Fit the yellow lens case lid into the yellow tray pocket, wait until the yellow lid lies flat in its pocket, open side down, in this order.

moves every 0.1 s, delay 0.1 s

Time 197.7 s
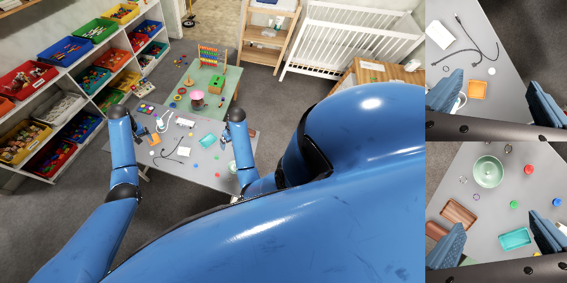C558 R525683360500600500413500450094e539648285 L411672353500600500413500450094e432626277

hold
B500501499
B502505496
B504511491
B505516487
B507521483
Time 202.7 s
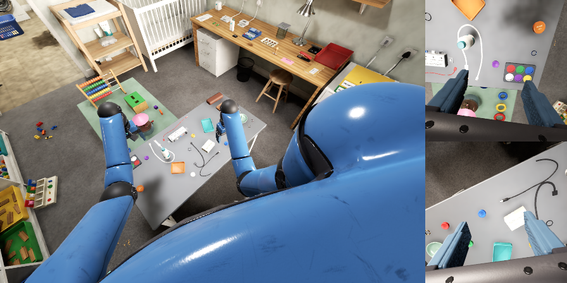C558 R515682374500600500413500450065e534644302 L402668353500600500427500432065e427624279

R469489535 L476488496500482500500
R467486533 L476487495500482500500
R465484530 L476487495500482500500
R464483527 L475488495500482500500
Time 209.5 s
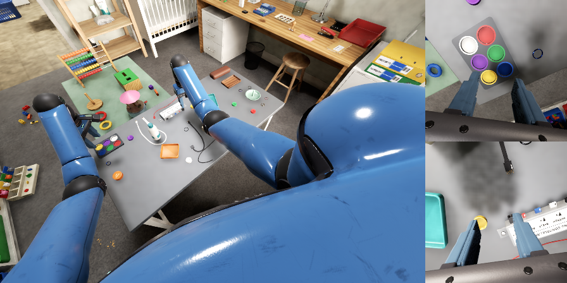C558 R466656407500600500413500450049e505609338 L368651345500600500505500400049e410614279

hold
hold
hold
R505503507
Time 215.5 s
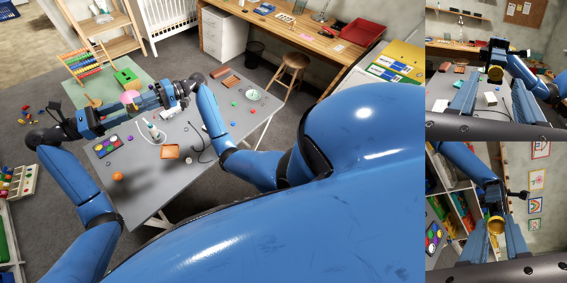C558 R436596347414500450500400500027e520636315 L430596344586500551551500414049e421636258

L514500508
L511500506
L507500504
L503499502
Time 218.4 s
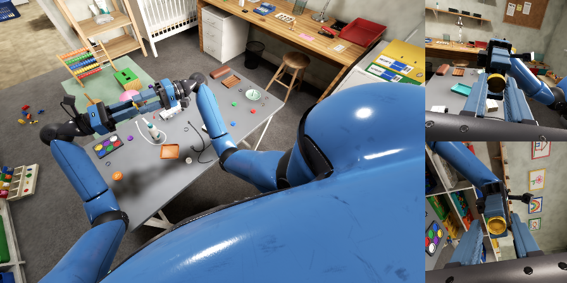C558 R438596348414500450500400500043e521636316 L436596348586500550550501414027e423636259

R521500512 L488505506498497505500
R515499508 L480511510497496509500
R506499504 L476519515496495513500
L474525518495494515500
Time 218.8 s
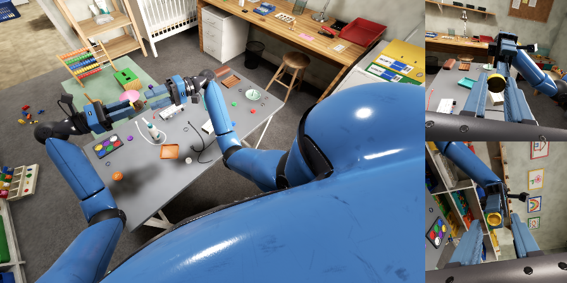C558 R446596353413500450500400500043e523635318 L429600351583510554554503416027e418633262

L474527518494493516500
L473528517493493516500
L473529515493494516500
L472529512493495516500
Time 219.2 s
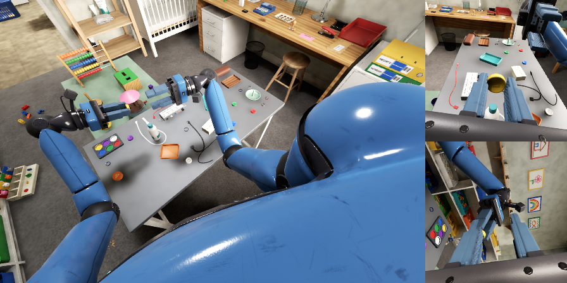C558 R446596353414500450500400500043e523635318 L416615360571537560561510421027e415629266

L471528509492496516500
L470528507491497516500
L471527504491497516500
L471525502490498516500
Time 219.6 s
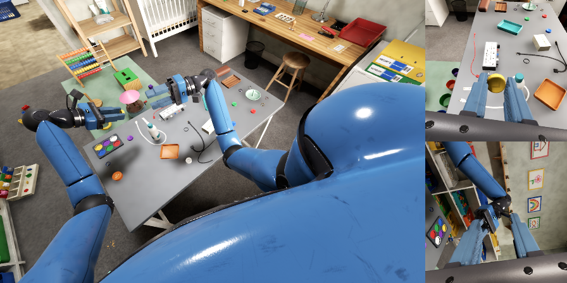C558 R446596353414500450500400500043e523635318 L404626363558558557562514423027e412624270

L471524500490498515500
L470523497489499515500
L470522494489499515500
L470519492489500515500
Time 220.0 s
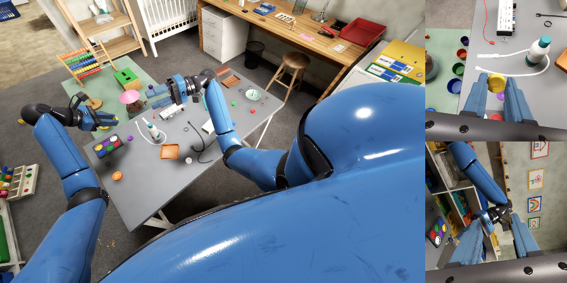C558 R446596353414500450500400500043e523635318 L390637362542578547560515421027e409619274

L471518490488500514500
L471515488487500513500
L472514486487501513500
L472512485487502513500
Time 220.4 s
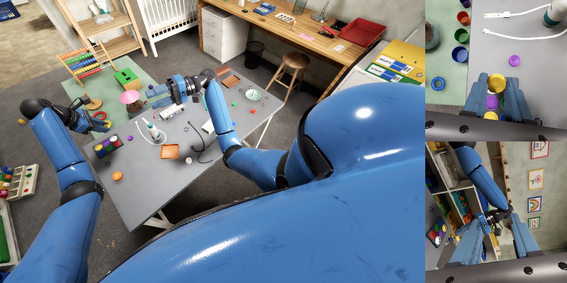C558 R446596353414500450500400500043e523635318 L377645357524592531556512418027e407614278

L473511483487502512500
L475509482487502511500
L477507483487502511500
L482506486489502509500
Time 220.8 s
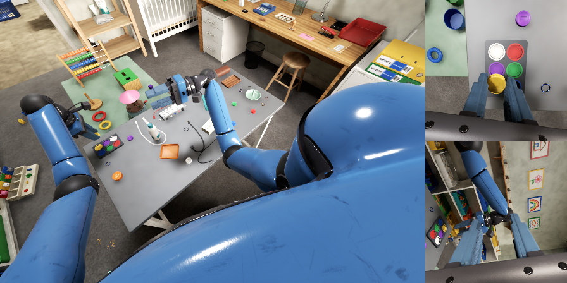C558 R446596353414500450500400500043e523635318 L365649350508599511552505415027e405610280

L487507489492501506500
L492505494496501503500
L497502497
L500500499500500501500
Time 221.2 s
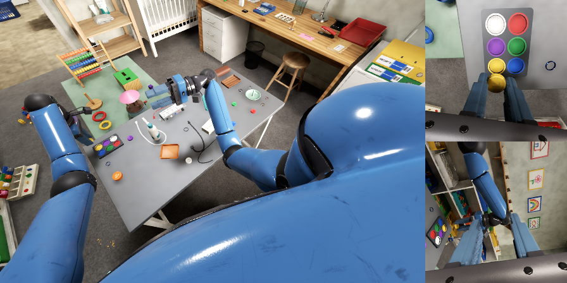C558 R446596353414500450500400500043e523635318 L360652346500600500550500413027e405609281

hold
hold
hold
L501506501502500496500
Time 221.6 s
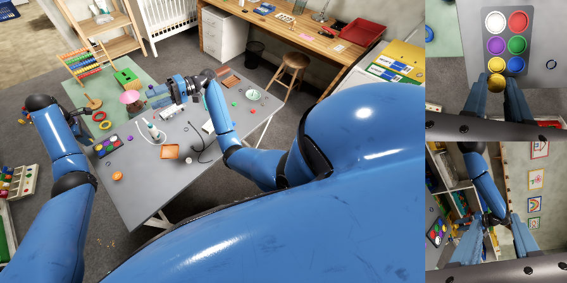C558 R446596353414500450500400500043e523635318 L360652346500600500550500413027e405609281

L502512501503500493500
L502517501504499492500
L502519501506499491500
L502518501505500491500
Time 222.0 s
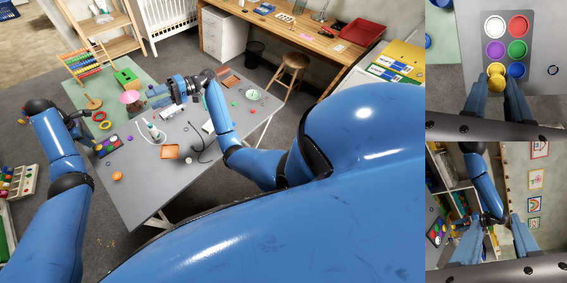C558 R446596353414500450500400500043e523635318 L361658346510599505551500414027e403609279

L502515501504500493500
L501512501
L500510499
L499505498
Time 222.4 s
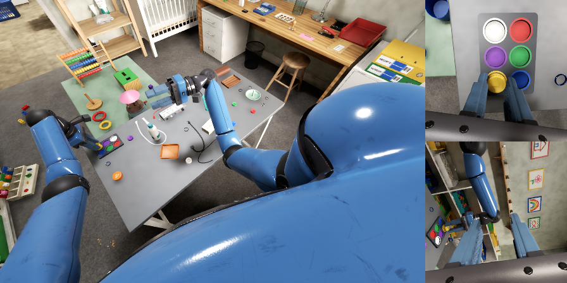C558 R446596353414500450500400500043e523635318 L362665347518598510551500414027e401609278

L498501499500500501500
L499500500497500505500
L500501500494500510500
L501501500493500512500
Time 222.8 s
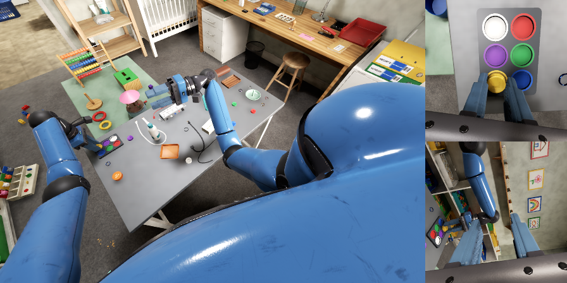C558 R446596353414500450500400500043e523635318 L361666346513599507551500414027e403610279

L502501500494500511500
L501501500
L500502500499500502500
hold
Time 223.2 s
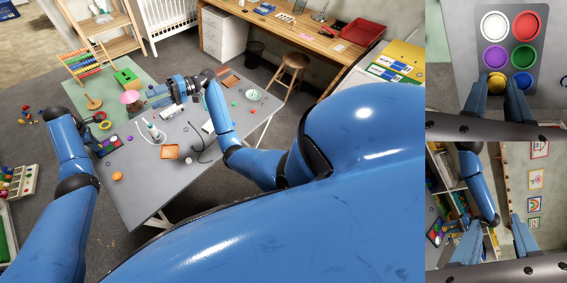C558 R446596353414500450500400500043e523635318 L361667346500600500551500414027e406611280

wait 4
L500500500500500500515
L500500500500500500512
hold
hold
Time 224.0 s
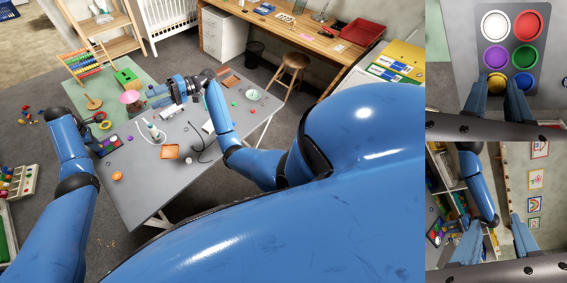C558 R446596353414500450500400500043e523635318 L362667347500600500551500414027e407611280

hold
hold
L500498499
L500491499
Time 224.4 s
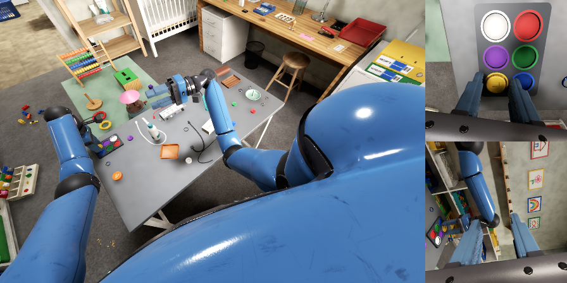C558 R446596353414500450500400500043e523635318 L362667347500600500551500414039e407611280

L500482500
L500472500
L501466500
L501470500
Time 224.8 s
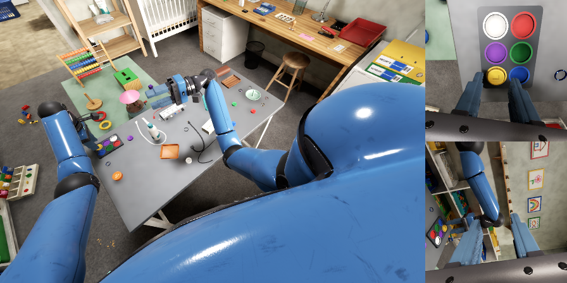C558 R446596353414500450500400500043e523635318 L362657346500600500551500414039e406610281

L500478500
L500488500
hold
hold
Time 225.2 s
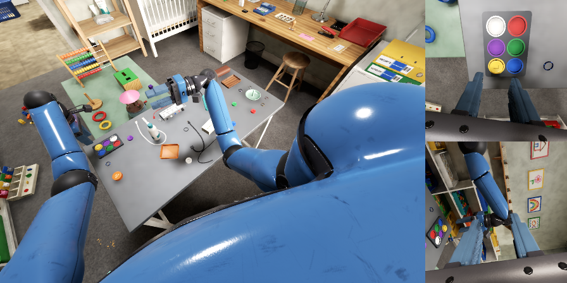C558 R446596353414500450500400500043e523635318 L362649347500600500551500414039e406608282

hold
hold
hold
hold
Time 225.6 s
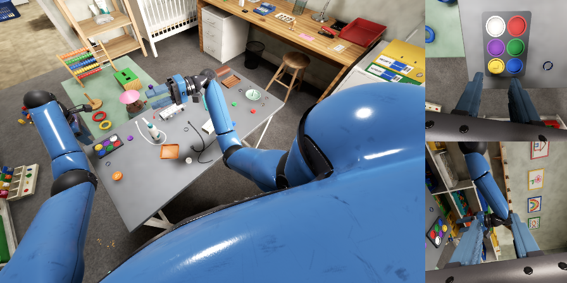C558 R446596353414500450500400500043e523635318 L362649347500600500551500414039e406608282

hold
hold
hold
hold
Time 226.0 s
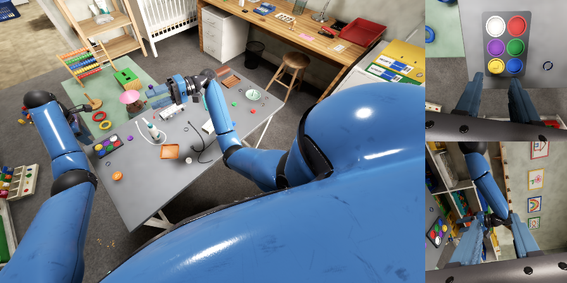C558 R446596353414500450500400500043e523635318 L362649347500600500551500414039e406608282

hold
hold
hold
hold
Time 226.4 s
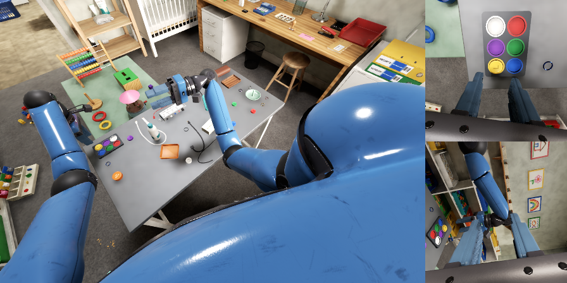C558 R446596353414500450500400500043e523635318 L362649347500600500551500414039e406608282

hold
hold
hold
hold
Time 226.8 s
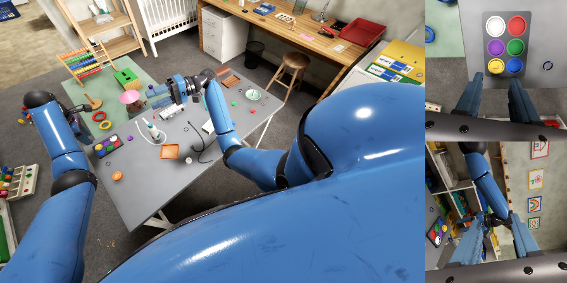C558 R446596353414500450500400500043e523635318 L362649347500600500551500414039e406608282

done
